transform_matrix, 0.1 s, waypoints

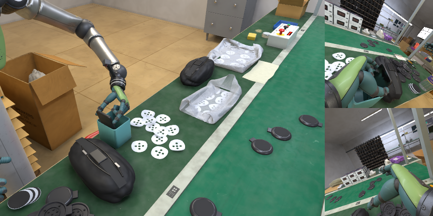R 484 -244 266, 68 65 -34, 73 -60 33, 96, tips 15 -12 123, 21 106 124, 4 106 125, -13 107 122, -28 104 102. L 476 148 131, -17 -87 -47, -98 22 -4, 47, tips 18 -4 124, 14 -88 125, 6 -44 66, -10 -42 59, -21 -41 54. Camera 930 -430 701, -30 75 -59, 92 39 2
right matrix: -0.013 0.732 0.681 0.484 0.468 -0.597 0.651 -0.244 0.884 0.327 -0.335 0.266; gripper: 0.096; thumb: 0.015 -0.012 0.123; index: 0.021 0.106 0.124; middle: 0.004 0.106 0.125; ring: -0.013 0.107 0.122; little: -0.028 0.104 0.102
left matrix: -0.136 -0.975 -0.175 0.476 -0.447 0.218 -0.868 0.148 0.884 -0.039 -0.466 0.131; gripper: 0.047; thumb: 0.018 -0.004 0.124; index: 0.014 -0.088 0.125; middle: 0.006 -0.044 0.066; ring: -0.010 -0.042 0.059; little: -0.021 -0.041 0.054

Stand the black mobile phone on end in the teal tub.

right matrix: -0.013 0.732 0.681 0.484 0.468 -0.597 0.651 -0.244 0.883 0.328 -0.335 0.267
left matrix: -0.135 -0.975 -0.175 0.476 -0.440 0.217 -0.872 0.148 0.888 -0.041 -0.458 0.132; gripper: 0.031; thumb: 0.019 -0.012 0.124; index: 0.015 -0.080 0.125; middle: 0.006 -0.044 0.067; ring: -0.010 -0.041 0.059
